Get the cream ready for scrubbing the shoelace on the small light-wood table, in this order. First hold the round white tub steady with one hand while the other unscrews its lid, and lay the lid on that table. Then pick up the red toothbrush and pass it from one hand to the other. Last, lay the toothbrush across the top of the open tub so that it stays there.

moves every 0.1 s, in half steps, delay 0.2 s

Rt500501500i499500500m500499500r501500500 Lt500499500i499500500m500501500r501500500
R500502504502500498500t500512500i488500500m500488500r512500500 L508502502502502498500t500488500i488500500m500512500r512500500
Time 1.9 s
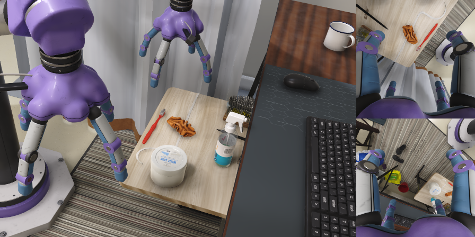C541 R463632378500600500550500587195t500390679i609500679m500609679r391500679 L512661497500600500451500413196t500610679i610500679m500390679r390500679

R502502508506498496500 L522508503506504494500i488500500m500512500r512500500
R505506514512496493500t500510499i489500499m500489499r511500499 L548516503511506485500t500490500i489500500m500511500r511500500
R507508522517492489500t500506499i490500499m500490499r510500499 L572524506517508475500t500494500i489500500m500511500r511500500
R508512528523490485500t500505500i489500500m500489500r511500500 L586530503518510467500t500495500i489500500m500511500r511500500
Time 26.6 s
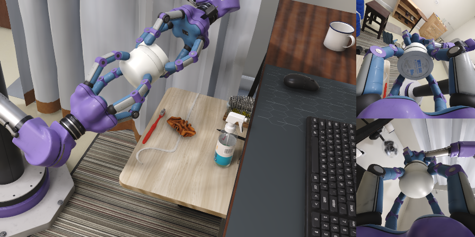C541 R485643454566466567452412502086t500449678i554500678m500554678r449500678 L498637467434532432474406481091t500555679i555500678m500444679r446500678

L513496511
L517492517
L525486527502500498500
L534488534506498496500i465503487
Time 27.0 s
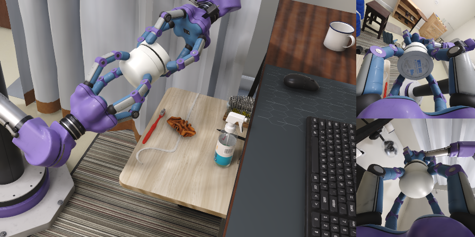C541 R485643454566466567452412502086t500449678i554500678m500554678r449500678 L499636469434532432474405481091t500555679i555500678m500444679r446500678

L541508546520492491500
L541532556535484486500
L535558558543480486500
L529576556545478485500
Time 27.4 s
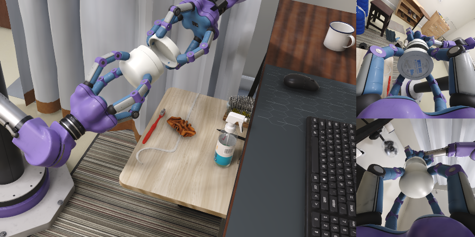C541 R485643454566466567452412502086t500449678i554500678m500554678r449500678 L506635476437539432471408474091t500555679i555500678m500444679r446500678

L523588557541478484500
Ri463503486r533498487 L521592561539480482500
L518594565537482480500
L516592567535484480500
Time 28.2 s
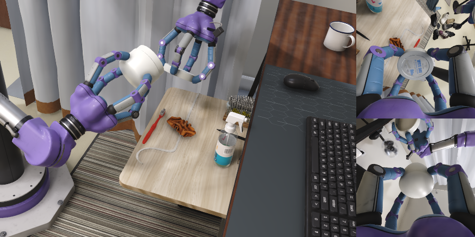C541 R485643454566466567452412502086t500449678i554500678m500554678r449500678 L517671503468583455468445423091t500555679i555500678m500444679r446500678

L507578556543484478500
L504576544543486478500
L502568528539492476500
L499562516531496478500
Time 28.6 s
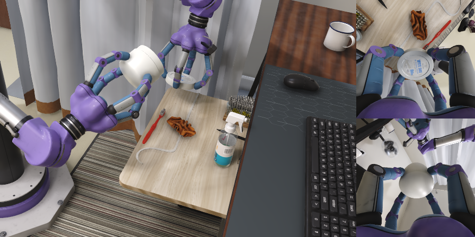C541 R485643454566466567452412502086t500449678i554500678m500554678r449500678 L520688517485596478472474408091t500555679i555500678m500444679r446500678

L496552506519500485500
L498546502
L498536498
L498528498500500498500
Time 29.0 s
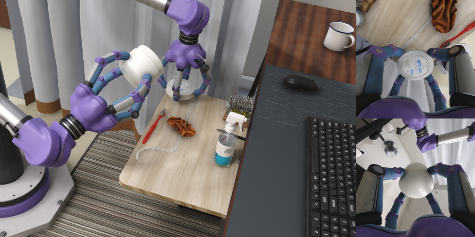C541 R485643454566466567452412502086t500449678i554500678m500554678r449500678 L521701523498600499474498404091t500555679i555500678m500444679r446500678

L498518498
L500512498
hold
L500502500t500472490i463500486m500538486r536500486
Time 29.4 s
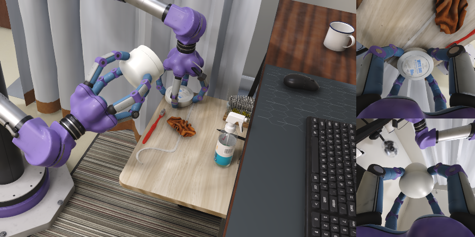C541 R485643454566466567452412502086t500449678i554500678m500554678r449500678 L520708523499600500474500404091t500555679i555500678m500444679r446500678

hold
hold
hold
Lt500480494i473500491m500529491r527500491
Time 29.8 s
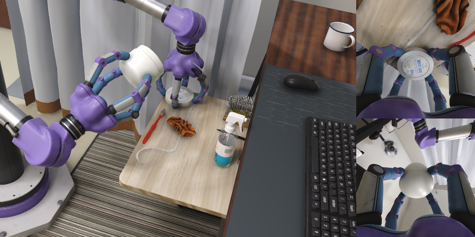C541 R485643454566466567452412502086t500449678i554500678m500554678r449500678 L521708522500600500473500404091t500554679i555500678m500444679r446500678

Lt500498498i493500498m500508497r506500498
Lt500511500i510500500m500491500r489500500
Lt500513500i513500500m500488500r486500500
Lt500513501i515500501m500487501r486499501
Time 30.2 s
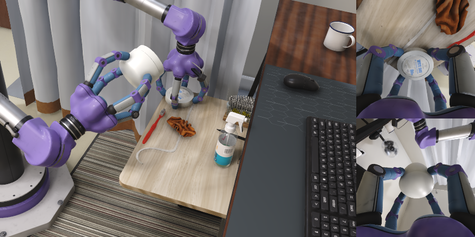C541 R485643454566466567452412502086t500449678i554500678m500554678r449500678 L521708523500600499473500404092t500555679i555500678m500444679r445500678

Lt500505500i513500501m500493500r493500501
Li510500501m500498500r499500500
Lt500499500m500501500r501500500
Lt500499500
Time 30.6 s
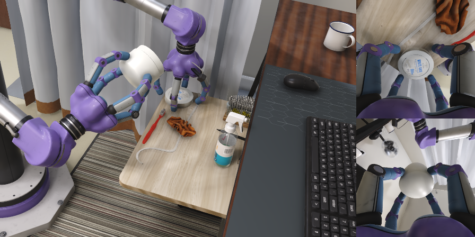C541 R485643454566466567452412502086t500449678i554500678m500554678r449500678 L521708523500600499473500404118t500569679i568500678m500431679r431500679

hold
Li502500500
Li501500500
Li500500501
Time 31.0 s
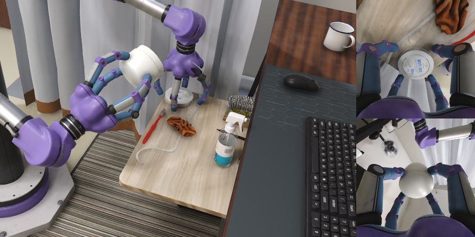C541 R485643454566466567452412502086t500449678i554500678m500554678r449500678 L521708523500600499473500404117t500568679i572500679m500432679r432500679

Li499500501
hold
Li498500500
Li498500500
